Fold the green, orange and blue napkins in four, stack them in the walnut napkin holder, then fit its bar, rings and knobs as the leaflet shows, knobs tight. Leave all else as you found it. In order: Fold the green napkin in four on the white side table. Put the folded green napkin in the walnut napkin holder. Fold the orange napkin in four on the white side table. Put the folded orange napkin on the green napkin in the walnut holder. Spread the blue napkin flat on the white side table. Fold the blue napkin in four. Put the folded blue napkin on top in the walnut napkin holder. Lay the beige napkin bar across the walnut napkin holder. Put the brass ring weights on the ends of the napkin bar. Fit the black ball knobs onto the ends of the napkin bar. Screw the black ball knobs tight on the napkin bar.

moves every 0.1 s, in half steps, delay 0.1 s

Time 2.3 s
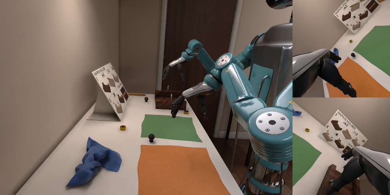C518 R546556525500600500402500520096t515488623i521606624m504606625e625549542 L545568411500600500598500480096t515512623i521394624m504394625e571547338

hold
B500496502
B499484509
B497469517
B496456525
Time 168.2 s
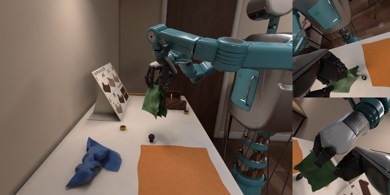C518 R509550454471594483419466453001t515533624i521548625m504549625e579547528 L521550440471594483418467453000t513465625i523453624m504451626e566509398

R498498500
R498498502500500500500
Rt502519494i498488494m501492496 L502500500500500500500
Ri497488495
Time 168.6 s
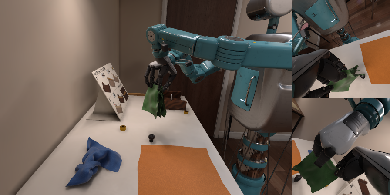C518 R509550454470594483418466454001t515532624i522547625m503549626e579547526 L520550439470594483418466455000t513465625i523453624m504451626e566508398

L500500498
Ri497489495
hold
hold
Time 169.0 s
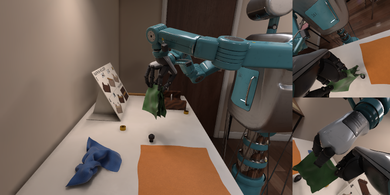C518 R509550454470594483418466454001t515532624i522547625m504549626e579547526 L520550439470594483418466455000t513465625i523453624m504451626e566508397

hold
hold
B500500498
B502495490
B505486477
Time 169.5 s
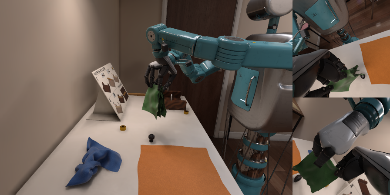C518 R509550454470594483418466455001t515532624i522547625m504549626e579547527 L520550439470594483418466455000t513465625i523453624m504451626e566508398

B508477463
B510469450
B511463441
R502500502 B512459434
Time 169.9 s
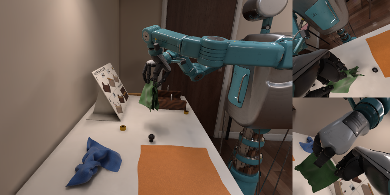C518 R505550479469594487413466464001t515532624i522547625m504549626e582547544 L515550463469594487413466464000t513465625i523453624m504451626e556508417

B513457430
B513456428
B512458431
B511461436
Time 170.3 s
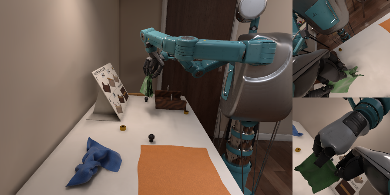C518 R506550530466594493408466483001t515532624i522547625m504549626e596547577 L512550513467594493407466483000t513465625i523453624m504451626e543508459

B510466444
B509473455
B507481467
B504489481
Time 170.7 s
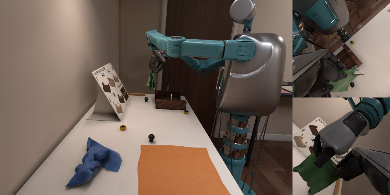C518 R516550571466594499406466499000t515532624i522547625m504549626e612547601 L519550553466594499406466500000t513465625i523453624m504451626e539508494

hold
hold
hold
hold
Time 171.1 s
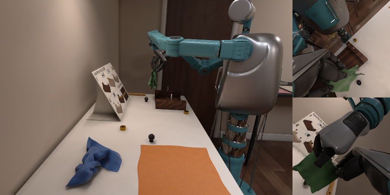C518 R518550578466594501406466502000t515532624i522547625m504549626e615547606 L521550560466594500406466503000t513465625i523453624m504451626e539508501

hold
hold
hold
R500500500 L500500500
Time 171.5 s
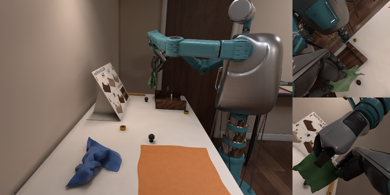C518 R518550578466594501406466502000t515532624i522547625m504549626e615547605 L521550560466594501406466503000t513465625i523453624m504451626e539508500

hold
R500508500 L500508500
R502518500 L500518498
R502536500 L502534498
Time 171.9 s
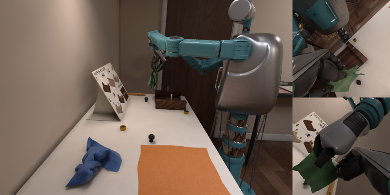C518 R518550578466594501406466502000t515532624i522547625m504549626e615547605 L521550560466594501406466503000t513465625i523453624m504451626e539508501

R502552500 L504550498500502500500
R504566500500502500500 L504564498
R506572501 L506570499
R514566499 L514566499
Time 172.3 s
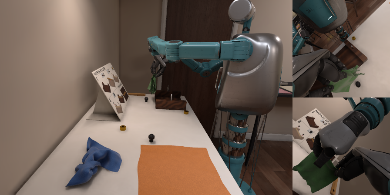C518 R518560578466594501406466503000t515532624i522547625m504549626e619553605 L521561560466594501406466503000t513465625i523453624m504451626e539514499

R526556499 L526554499
R542542498 L540540498
R556530500500500502500 L557530498e496518478
R566524500 L567524497500500502500
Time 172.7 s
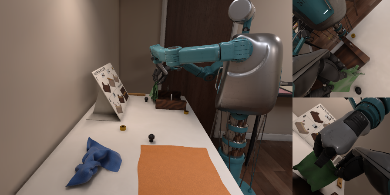C518 R524572578466594501406466503000t515532624i522547625m504549626e626560605 L526572560466594501406466503000t513465625i523453624m504451626e539521497

R570524501 L571522497
R568528499500500500500 L570528499
R566534498e563526516 L566534498500500500500
R562542500502500500500e565524514 L562540498
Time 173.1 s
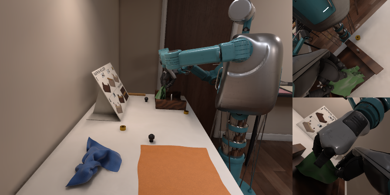C518 R540579577464593501407464503000t515532624i522547625m504549626e642569609 L543579559464593501407464503000t513465625i523453624m504451626e539527493

R558548500e565524508 L559546498
R552556499500500502500e564522502 L553554497500500500500
R544560500 L544560498500500502500
R536558502 L536558498
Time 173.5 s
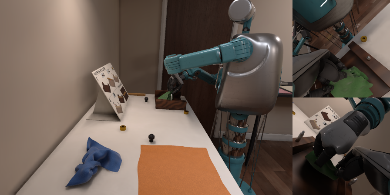C518 R551588577463593501407463503000t515532624i522547625m504549626e653573610 L553588559464593501407464504000t513465625i523453624m504451626e540531493

R528554501 L528552499
R518542500 L518540498
R510528501500500502500 L508528499
R504514502 L504516500
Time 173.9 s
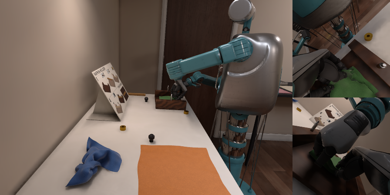C518 R557599576463593501407463503000t515532624i522547625m504549626e662576608 L560599558463593501407463504000t513465625i523453624m504451626e543537494

R500508502 L500506500500500502500
hold
hold
L500500500502500500500
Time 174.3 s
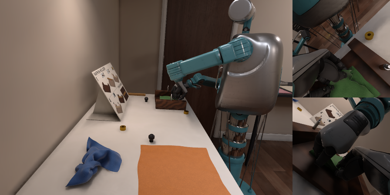C518 R558601577462593501408462503000t515532624i522547625m504549626e663576608 L560601558462593501407462504000t513465625i523453624m504451626e543538494

Rt501515496i498494498m500497498 Lt504485495i497505498m500503497
Rt501503499i500508501m500509500 Lt503498499i498492501m500490500
Rt500494500i500518502m500517500 Lt502509500i500480502m500481499
Rt500491500i500520501m501516500 Lt502512500i500481501
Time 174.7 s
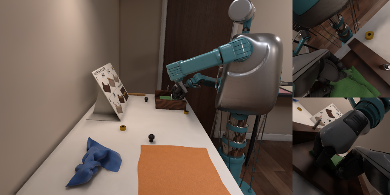C518 R558601577462593501407462503001t515533624i522549625m503551626e663576608 L560601558462593502407462503000t513464624i522451625m504449626e543538494

R500498500t500489501i499518500m501515500 Lt501513500i499483499m500486499
Rt500495500i499508499m500507500 Lt500506500i499493499m500494500
hold
hold
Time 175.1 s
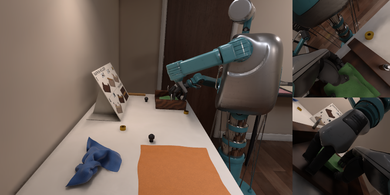C518 R558601577462593501407462503029t515525625i521570626m504569626e663576608 L560601558462593502407462503030t515476624i521431625m504431625e543538494

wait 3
R500498500 L500498500
R500496500 L500496500
R500494500 L500494500
R500488500 L500488500
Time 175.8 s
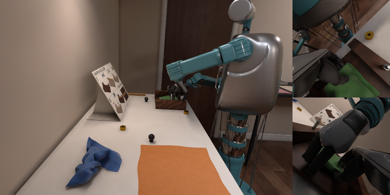C518 R558600577462593501407462503029t515525624i521569625m504569626e663576608 L560600558462593502407462503031t515476624i521431625m504430625e543538494

R500480500500500498500 L500480500
R498462500500500496500 L496464500498500498500
R492446499500500496500 L490446499499500494500
R482434500499500492500 L484432500501498492500
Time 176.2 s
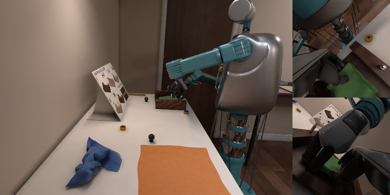C518 R557594577464593501407464503029t515525624i521569625m504569626e661575609 L560594558464593501407464504031t515476624i521431625m504430625e542536494

R476426502499500488500 L476426500501496490500e484460494
R476428504499502488500 L472430499501488488500
R481440506499504490500 L470440499503476490500
R489458509499508490500 L472458495505462492500
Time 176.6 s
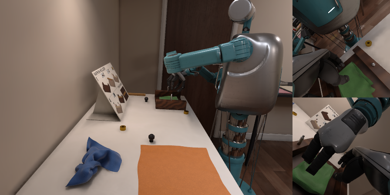C518 R553579577471596501404471504030t515525624i521569625m504569626e649571611 L555579558471596500404471497031t515476624i521431625m504430625e539529492

R497472512499510490500e469482505 L475472493507450495500
R503482514499510492500e481488506 L478484494508442497500
R506488517499510494500 L478490494510436497500
R506490517499512494500 L481492492510434497500
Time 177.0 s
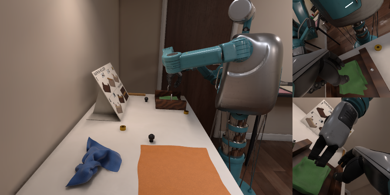C518 R553573581477597501403477512030t515525624i521569625m504569626e642567611 L549573557476597494415476454031t515476624i521431625m504430625e537528481

R506492517499512492500 L479490492508436497500
R506492517499512492500 L479492492508436497500
R506492517499512492500 L479492492510434497500
R507492515499512494500 L481494492510434497500
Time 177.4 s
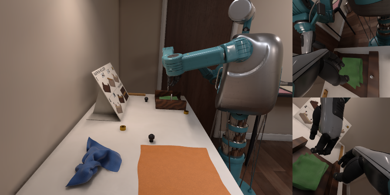C518 R555572584483598502404482520030t515525624i521569625m504569626e640567611 L546572555481598491441481422031t515476624i521431625m504430625e537528473

R507494515499510494500 L481494492510436497500e502496460
R506496517499510494500 L479496492510436497500
R506498517499512492500 L479498490508434497500
R506500517499512492500 L479500490508434497500
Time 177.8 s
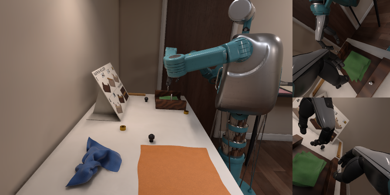C518 R556571587487599502405487528030t515525624i521569625m504569626e638566611 L541571553488599490484488402031t515476624i521431625m504430625e537528465

R506502517499512492500 L479502492510434497500
R508502517499512494500 L481502492510434497500
R506502517499512494500 L481502490508434497500
R506502517499512492500 L481502490508434497500
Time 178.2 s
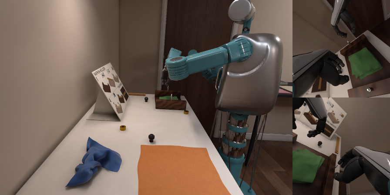C518 R558571591493600501407493536030t515525624i521569625m504569626e637565611 L537571551494600493532495405031t515476624i521431625m504430625e538531460

R506502517499510492500 L479502490510436497500
R507502515499510494500 L481502492508442497500
R505500513499510494500 L485502492506448499500
R503500510498506496500 L488502495506460499500
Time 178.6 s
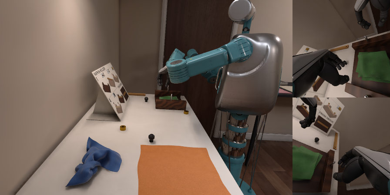C518 R560572594498600500410498544030t515525624i521569625m504569626e636565611 L533571550499600498570499429031t515476624i521431625m504430625e539534461

R503502506500504498500 L492500497504474500500
R504502504 L496500498502488500500
L500500500500496500500
hold
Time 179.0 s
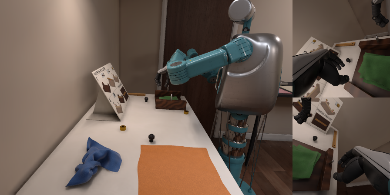C518 R560572595500600500411499546030t515525624i521569625m504569626e636564611 L532571549500600500581500442031t515476624i521431625m504430625e540536463

L500500500
hold
B499503502
B497510506
B494518512
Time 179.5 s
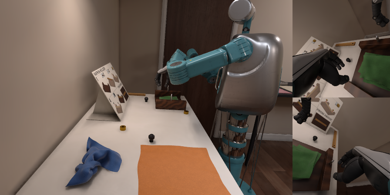C518 R560572594499600500411499546030t515525624i521569625m504569626e635564609 L532571548500600500582500442031t515476624i521431625m504430625e540536460

B492526517
B489533522
B487540527
B485546531
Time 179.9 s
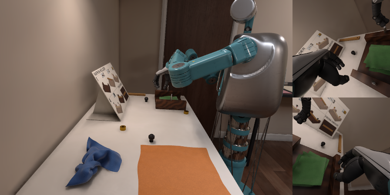C518 R554572579499600500409499541030t515525624i521569625m504569626e629564599 L528571532500600500584500446031t515476624i521431625m504430625e540536446

B483552534
B481556537
B479559540
B478562542
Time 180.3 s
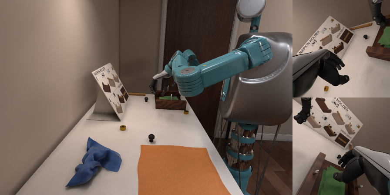C518 R541572540500600500405500530030t515525624i521569625m504569626e612564565 L521571490500600500590500456031t515476624i521431625m504430625e545536401

B478564543
B478565543
B477564543
B478563542
